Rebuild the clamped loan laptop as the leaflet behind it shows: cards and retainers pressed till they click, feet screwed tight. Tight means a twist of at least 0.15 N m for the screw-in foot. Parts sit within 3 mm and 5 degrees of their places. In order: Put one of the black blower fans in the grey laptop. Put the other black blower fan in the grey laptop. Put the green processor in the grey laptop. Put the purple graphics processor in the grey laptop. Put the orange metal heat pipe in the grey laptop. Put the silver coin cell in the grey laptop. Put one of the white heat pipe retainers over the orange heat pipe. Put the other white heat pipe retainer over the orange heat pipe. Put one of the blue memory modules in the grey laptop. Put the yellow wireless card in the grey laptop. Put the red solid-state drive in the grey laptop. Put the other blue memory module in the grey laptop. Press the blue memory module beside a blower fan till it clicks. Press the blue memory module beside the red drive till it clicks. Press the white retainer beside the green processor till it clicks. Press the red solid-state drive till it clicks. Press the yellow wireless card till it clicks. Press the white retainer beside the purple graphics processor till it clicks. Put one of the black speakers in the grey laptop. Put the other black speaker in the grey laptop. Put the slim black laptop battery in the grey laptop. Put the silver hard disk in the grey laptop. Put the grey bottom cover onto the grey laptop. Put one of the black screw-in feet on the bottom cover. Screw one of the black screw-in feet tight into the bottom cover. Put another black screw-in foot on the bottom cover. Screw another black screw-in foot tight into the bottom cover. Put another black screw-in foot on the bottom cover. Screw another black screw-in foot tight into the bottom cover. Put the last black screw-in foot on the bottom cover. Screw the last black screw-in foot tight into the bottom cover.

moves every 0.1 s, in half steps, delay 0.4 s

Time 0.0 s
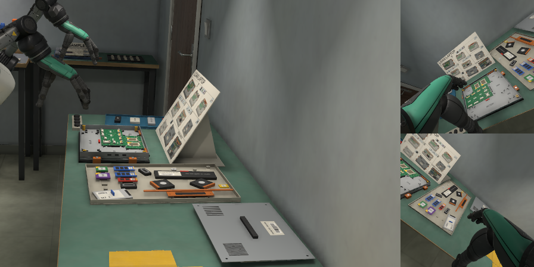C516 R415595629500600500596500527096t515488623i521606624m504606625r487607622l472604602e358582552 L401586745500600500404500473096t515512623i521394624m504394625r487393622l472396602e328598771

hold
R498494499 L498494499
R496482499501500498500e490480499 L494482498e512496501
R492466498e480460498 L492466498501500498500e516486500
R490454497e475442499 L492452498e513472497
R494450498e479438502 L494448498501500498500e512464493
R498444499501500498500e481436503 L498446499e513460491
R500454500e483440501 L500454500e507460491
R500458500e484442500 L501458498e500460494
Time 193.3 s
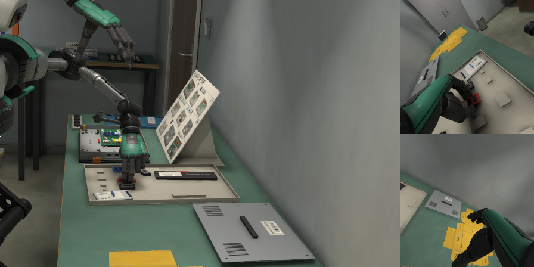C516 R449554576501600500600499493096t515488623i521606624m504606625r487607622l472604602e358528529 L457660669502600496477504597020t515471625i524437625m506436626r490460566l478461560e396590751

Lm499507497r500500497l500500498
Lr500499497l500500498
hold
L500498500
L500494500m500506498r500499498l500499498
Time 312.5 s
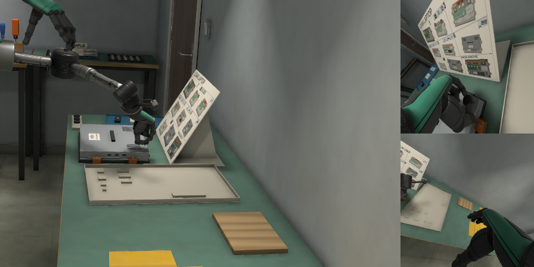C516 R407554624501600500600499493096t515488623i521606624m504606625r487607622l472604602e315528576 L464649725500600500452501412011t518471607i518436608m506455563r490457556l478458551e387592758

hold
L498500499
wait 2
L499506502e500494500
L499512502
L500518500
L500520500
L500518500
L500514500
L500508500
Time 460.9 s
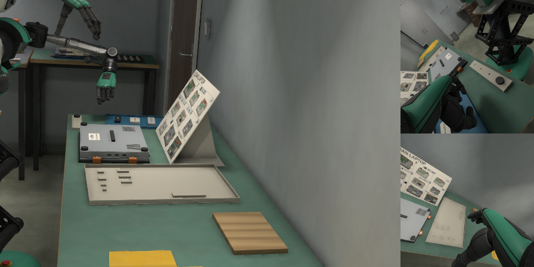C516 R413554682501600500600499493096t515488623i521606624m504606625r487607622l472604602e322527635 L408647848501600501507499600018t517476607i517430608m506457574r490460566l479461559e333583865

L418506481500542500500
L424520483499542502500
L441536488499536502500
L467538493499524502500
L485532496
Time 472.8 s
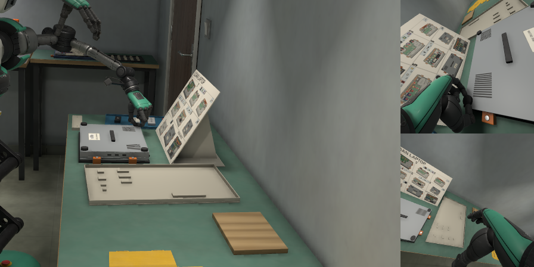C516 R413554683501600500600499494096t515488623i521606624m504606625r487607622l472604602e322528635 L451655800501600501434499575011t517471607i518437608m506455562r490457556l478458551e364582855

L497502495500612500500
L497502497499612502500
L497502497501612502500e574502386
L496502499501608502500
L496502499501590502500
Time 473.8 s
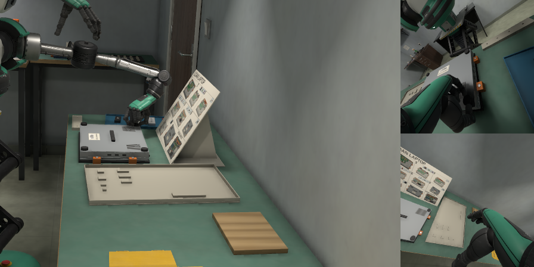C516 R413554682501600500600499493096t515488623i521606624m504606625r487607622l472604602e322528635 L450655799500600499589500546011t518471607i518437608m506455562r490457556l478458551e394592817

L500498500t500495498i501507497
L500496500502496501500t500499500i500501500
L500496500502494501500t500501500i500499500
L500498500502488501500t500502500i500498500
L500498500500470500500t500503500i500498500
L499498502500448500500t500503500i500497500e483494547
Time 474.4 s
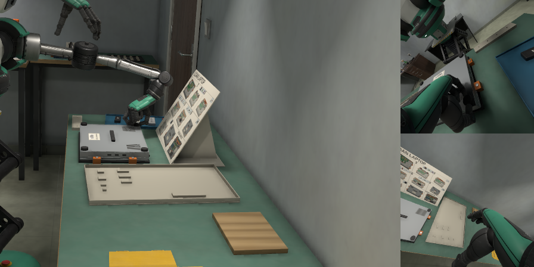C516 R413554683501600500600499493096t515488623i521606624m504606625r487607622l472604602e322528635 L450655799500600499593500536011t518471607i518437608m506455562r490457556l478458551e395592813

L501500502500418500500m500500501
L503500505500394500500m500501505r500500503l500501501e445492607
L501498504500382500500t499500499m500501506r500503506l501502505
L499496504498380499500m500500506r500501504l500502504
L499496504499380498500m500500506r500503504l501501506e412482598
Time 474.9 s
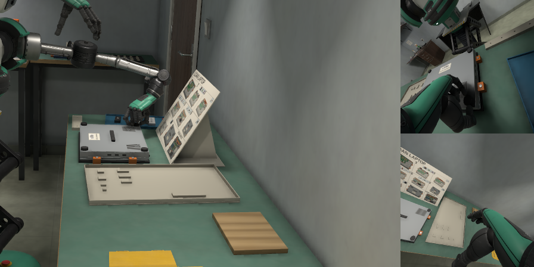C516 R413554682501600500600499493096t515488623i521606624m504606625r487607622l472604602e322528635 L450655799500600501578499562016t518475607i517433608m506455563r490457556l478458551e393592818

L497498503499382498500m500501505r500502503
L498498501499396498500m500501504r500501503l501501504
L498500501498412499500r500500502l500500502
L500500500498420499500l500500501e464478523
L498500499499424498500r500499502
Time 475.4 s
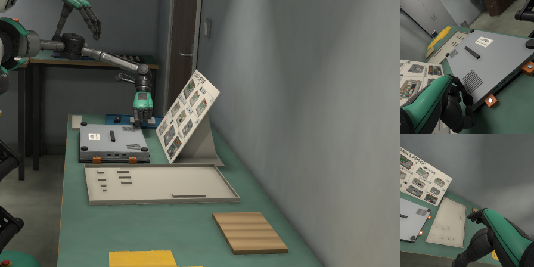C516 R413554683500600500600500494096t515488623i521606624m504606625r487607622l472604602e322528635 L451655800500600502493498600016t517475606i517432608m506455570r490459561l478460555e375589846

L496498499499426498500
L496500501500428500500
L499500502500424500500
L502498501500418500500
L500498500500412500500
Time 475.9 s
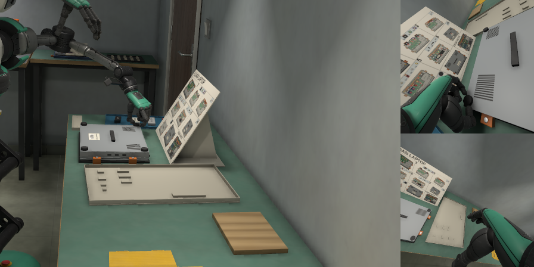C516 R413554683500600500600500493096t515488623i521606624m504606625r487607622l472604602e322527635 L450655800500600501418500557016t517475606i517432608m506456574r490460566l479461559e363584856

L498500499502400501500
L498500499502388501500e565504454
L498500499502382501500
L501498498502380501500e579506427
L499500498502380501500
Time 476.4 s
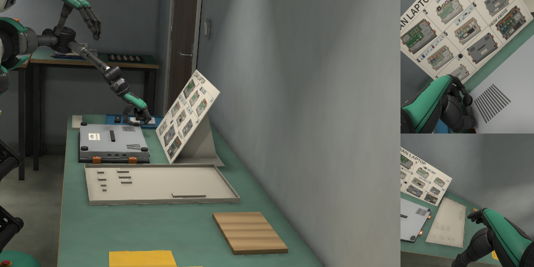C516 R413554683501600500600499493096t515488623i521606624m504606625r487607622l472604602e322527635 L450655800500600500401500486016t517475606i517432608m506456574r490460566l479461559e364584855

L497500497501380502500
L497500495501380502500e554522418
L497500495501382502500t501498500i500503499
L497500495499402502500t501492500i500506499e535506435
L497502497499428502500t501490501e524486453
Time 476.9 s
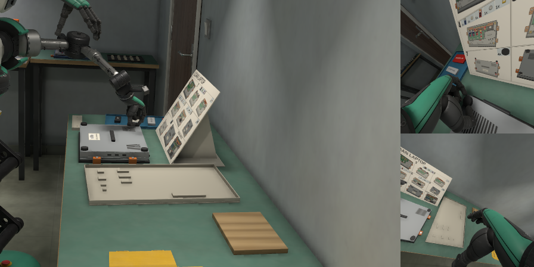C516 R413554682501600500600499494096t515488623i521606624m504606625r487607622l472604602e322528635 L450655800502600500466500406016t517475606i517432608m506456574r490460566l479461559e382586839

L501498498500462500500t500497500i500502500
L500498500500492500500t500500498i500503498r500500499
L498500501499520502500t501497496i501508496m500500497r500500497l500500498
L499500502499542502500t501492496i502511495l501500497
L499498502500570500500m500500497r500500497e483476539
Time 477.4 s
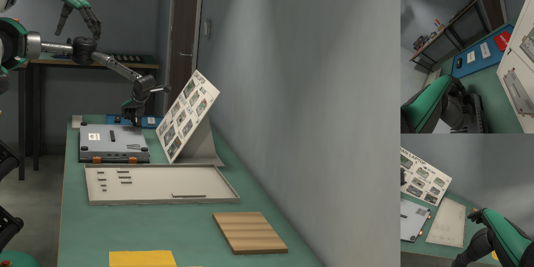C516 R413554682501600500600499493096t515488623i521606624m504606625r487607622l472604602e322527635 L450655799501600501549500413009t517470607i517435608m506456574r490460566l479461559e393589821

L501498502501594498500t501490496i502511495m500500497r500500497l501499498
L501500502500608500500t501489496i502512495m500500497r500500497l501500498
L501500502500610500500m500500497r500500497l500500498
L501500502500610500500m500500497r500500497l500500498
L501500502499610502500
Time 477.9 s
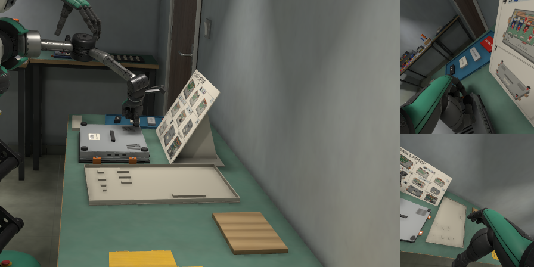C516 R413554682501600500600500494096t515488623i521606624m504606625r487607622l472604602e322527635 L449655800500600501514501401010t517471606i518436608m506456571r490460563l479461557e391586825

L502502501499610502500t502489495m500500497r500499497l500499498e433492566
L502502501500608500500
L502502501500606500500
L502502499500602500500m500499498r500499499l500499499e448498535
L502502499498592499500
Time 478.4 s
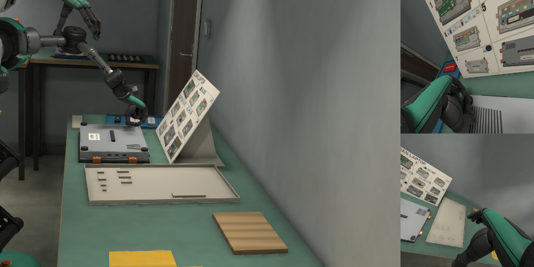C516 R413554683501600500600500494096t515488623i521606624m504606625r487607622l472604602e322527635 L450655800500600501430501429009t517471607i518436608m506456567r490460559l479460554e378582844

L501502498498580501500
L501502498500572500500r499499499
L501502498500570500500
L501502498500570500500
L501502498500570500500
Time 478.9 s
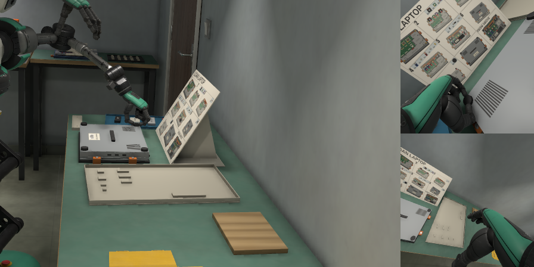C516 R413554683501600500600499493096t515488623i521606624m504606625r487607622l472604602e322528635 L450655800500600501403500522010t518471607i518436608m506455563r490458557l478458552e363581855

L501502498500574500500e525536484
L501502496500588500500
L499502496500600500500
L499502496500606500500
L499502496499610502500
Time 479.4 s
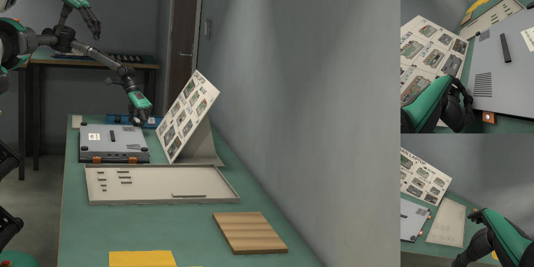C516 R413554683501600500600499493096t515488623i521606624m504606625r487607622l472604602e322528635 L451655800500600501431500572010t518471607i518436608m506455563r490458556l478458551e364583855

L499502498499612502500
L497502497502612501500e578504393
L497502497502610501500
L496502499502604501500
L496500499502584501500
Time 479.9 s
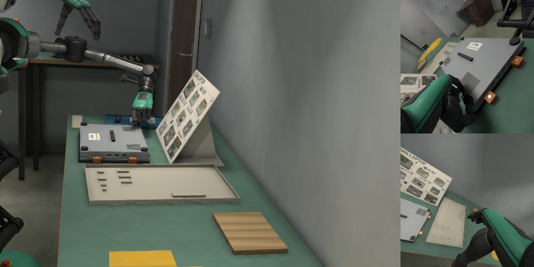C516 R413554683501600500600499493096t515488623i521606624m504606625r487607622l472604602e322528635 L451655799501600500514500599010t518471607i518436608m506455563r490458556l478458551e379591842

L498500499504560501500
L498500499504530501500
hold
L499500502502502501500
hold
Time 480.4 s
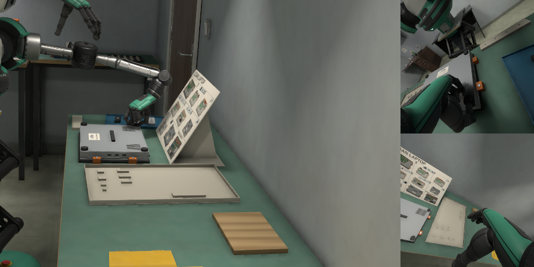C516 R413554682500600500600500493096t515488623i521606624m504606625r487607622l472604602e322527635 L450655799500600499590500544010t519471607i518436608m506455563r490458556l478458551e394592816

hold
L499500502502498501500t499493497i501508496
L499500502502496501500t500498499i500502499
L500500500500492500500t500501500i500499500
L500500500500488500500t501502500i500498500e497492510
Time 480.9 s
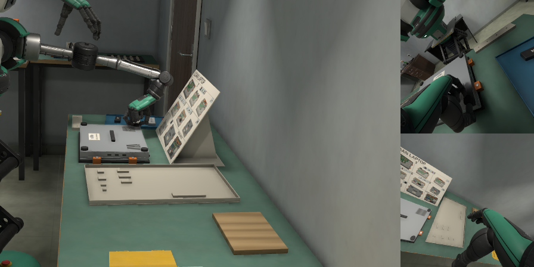C516 R413554682501600500600499493096t515488623i521606624m504606625r487607622l472604602e322527635 L450655799500600499593500536010t519471607i518436608m506455563r490458556l478458551e395592812

L500500500500470500500t500503500i500498500
L501500502500448500500t500503500i500497500
L501500502501418498500t500504500
L501498504501394498500t499502500i499497500m500501503r500501502l500501502e443494615
L501496504498382499500t499500500m500500506r501503503l500502504
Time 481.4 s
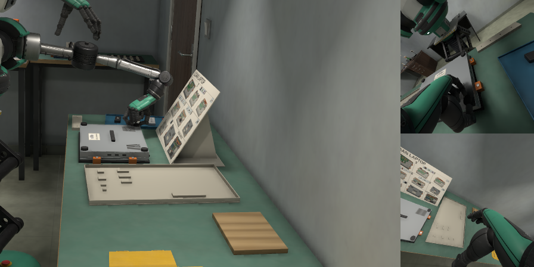C516 R413554683500600500600500493096t515488623i521606624m504606625r487607622l472604602e322527635 L450655799500600500590500543012t519472607i517435608m506455563r490458556l478458551e395592813

L501496504498380499500i500499499m500500506r500501506l500501503
L501498504499380498500m500500506r500501504l501502503e412482598
L499498504499382498500m500501505r500500503l501502503
L498498501497396497500m500501504r500500502l501501503
L498496499499412498500r500500502
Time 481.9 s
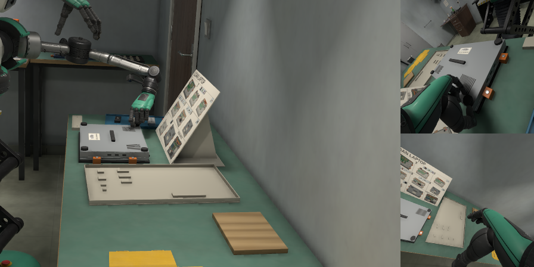C516 R413554683501600500600499494096t515488623i521606624m504606625r487607622l472604602e322527635 L451655799500600501526499597017t518475607i517431608m507456567r490460559l478460554e384591835

L499498502501420498500r500500502
L499498502498424499500i500501500m500500501r500500502l500500502e475480516
L498498499498426499500r500500502
L496498499500428500500
L498500499500422500500
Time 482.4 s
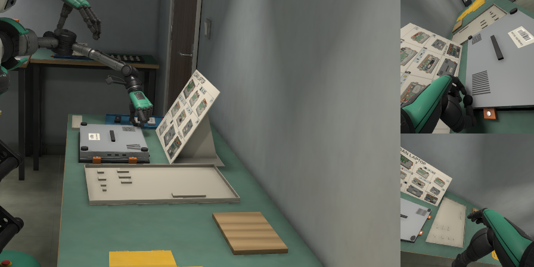C516 R413554683501600500600500494096t515488623i521606624m504606625r487607622l472604602e322528635 L451655800500600501442499582016t518475607i517431607m506457573r490460563l479461558e365586854

L499500502500416500500
L500500500501410498500
L500498500502398499500
L500498500502386501500
L499498498500380500500e579506435
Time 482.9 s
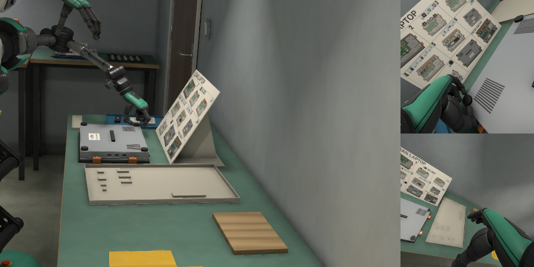C516 R413554683501600500600499493096t515488623i521606624m504606625r487607622l472604602e322527635 L450655800500600500402500518016t518475607i517432607m506457574r490460566l478461560e362584856

L499500498502380501500
L499500498501380502500
L497502497501380502500e565518417
L497500497501380502500
L497498495501384502500t500497500i500502500e545514421
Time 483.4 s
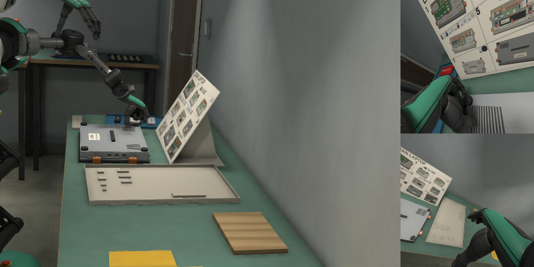C516 R413554683501600500600499493096t515488623i521606624m504606625r487607622l472604602e322527635 L450655800501600499431500428016t518475607i517432607m506457574r490460566l478461560e375586846

L497500495499404504500t500492500i501505500e535496435
L499500496499432502500t500490500e524482453
L500498500500464500500t500499500i501505501
L499500502500494500500t500501499i500502499
L498500501500522500500t501497497i501506497m500500498r500500498l501499498
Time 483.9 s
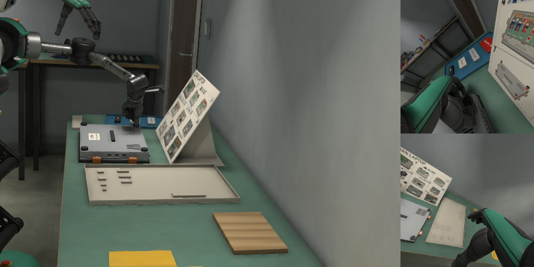C516 R413554683501600500600499493096t515488623i521606624m504606625r487607622l472604602e322527635 L450655800501600500521500402015t518474607i517432607m506457574r490460566l478461560e390590826

L499500502500546500500t501491495i501509495m500500497r500500497
L499500502500574500500t501490496m500500497l501499497e482476541
L501500502500596500500t501489495i502511495m500500497r500500497
L501500502500608500500m500500497r500500497l500500498
L501500502500610500500m500500497r500500497l500500498
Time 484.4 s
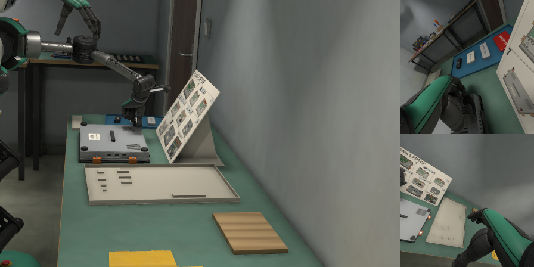C516 R413554683501600500600499494096t515488623i521606624m504606625r487607622l472604602e322528635 L449655799500600500541500409010t517471606i518436607m507457573r490460565l479461559e393588821

L501500502500610500500m500500497r500500497l500500498
L501500502500610500500
L503500503500608500500m500500497r500499497l500499498e432492566
L504500501500608500500
L504500501500606500500m500500497l500499498
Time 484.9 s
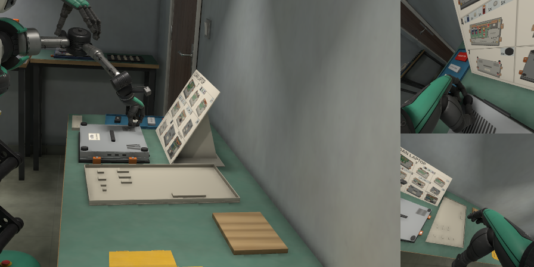C516 R413554683501600500600499494096t515488623i521606624m504606625r487607622l472604602e322528635 L450655800501600501453501412009t517471606i518436608m507457568r490460561l479460555e384582836

L502500501499602502500
L502500499499590502500m500499498r500499499l500499498e464496523
L502500499498576499500
L502500499498570499500
L502500501500568500500m500499500r499499499
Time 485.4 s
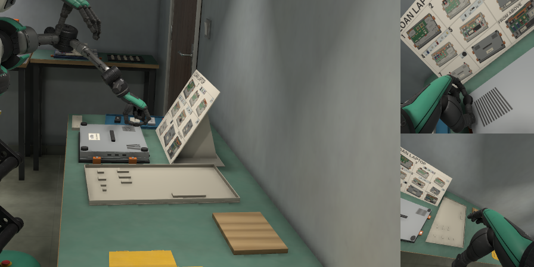C516 R413554683501600500600499493096t515488623i521606624m504606625r487607622l472604602e322527635 L450655800500600501400500492009t518471606i518436608m507457564r490459557l478459552e367581853

L502500499500568500500
L502500499500570500500
L501500498500576500500e525534484
L501500498500588500500
L501500498500598500500
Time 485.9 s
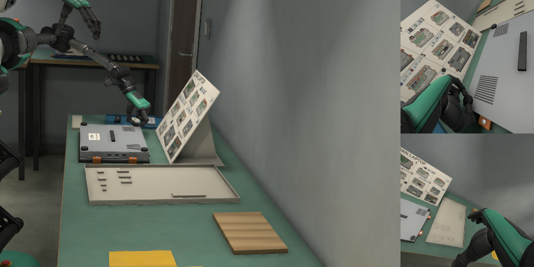C516 R413554683501600500600499493096t515488623i521606624m504606625r487607622l472604602e322528635 L451655800500600501418499558010t518471606i518436608m507455563r490458556l478458551e362581856

L501500496498606499500
L499500496500610500500
L499502498500612500500
L497502497500612500500e578506393
L497502497502612501500
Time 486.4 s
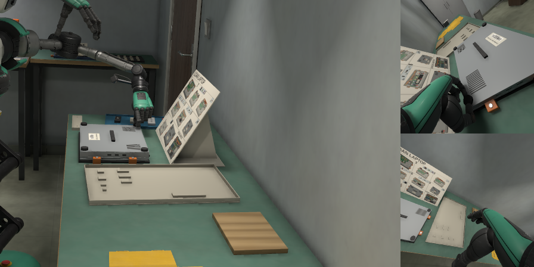C516 R413554683501600500600499493096t515488623i521606624m504606625r487607622l472604602e322528635 L451655800500600501483499599010t518471606i518436608m507455563r490458556l478458551e371588850

L497500497504604501500
L496500499504584501500
L498500499504560501500
L498500501504532501500
L499500502502510501500
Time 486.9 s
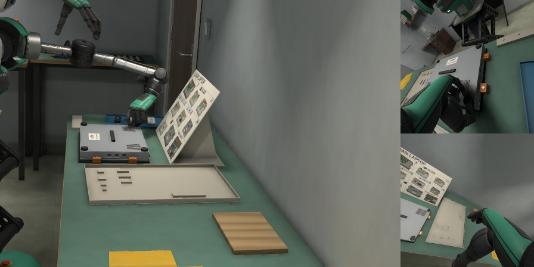C516 R413554683501600500600499493096t515488623i521606624m504606625r487607622l472604602e322527635 L451655799501600499575500566010t518471606i518436608m507455563r490458556l478458551e390592825

hold
hold
L500500500502498501500t500493497i501508496
L500500500502496501500t500498499i500502499
L500500500500494500500t500501500i500499500
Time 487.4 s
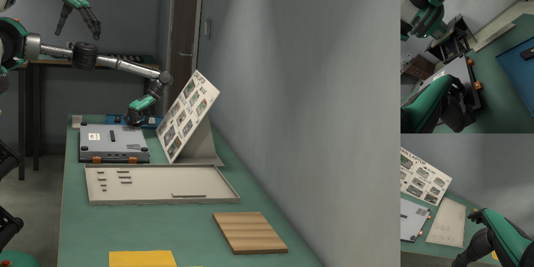C516 R413554682501600500600499493096t515488623i521606624m504606625r487607622l472604602e322527635 L450655799500600499593500536010t518470606i518436608m507455563r490458556l478458551e395592812

L500500500500488500500t500502500i500498500e499492512
L500498500500470500500t500503500i500498500
L501498502500448500500t500503500i500497500
L501500504500418500500t500503500
L501500504500394500500m500501504r500500503l500501503e444494611
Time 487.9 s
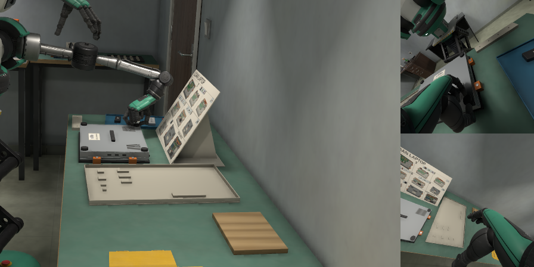C516 R413554683501600500600499493096t515488623i521606624m504606625r487607622l472604602e322527635 L450655799500600500592500538011t518471606i518435608m507455563r490458556l478458551e395593812

L501498504501382498500t499500500i499499500m500500506r500501504
L501496504499380498500m500500506r500502507l501502506
L501496502499380498500m500500506l501501503e410484597
L499498502498382499500m500501505r500500504
L498498501497396497500m500501504r500500502l500500502
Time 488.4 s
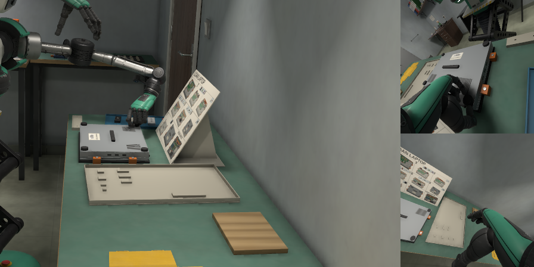C516 R413554683500600500600500494096t515488623i521606624m504606625r487607622l472604602e322528635 L451655799500600501546499589017t518475606i518432608m507456565r490458557l478459552e388591829

L498498501499412498500r500500502
L499498502501420498500r500500502e462476525
L499500502500424500500l500500502
L498498499498428499500r500500501
L496500499498428499500l501500501
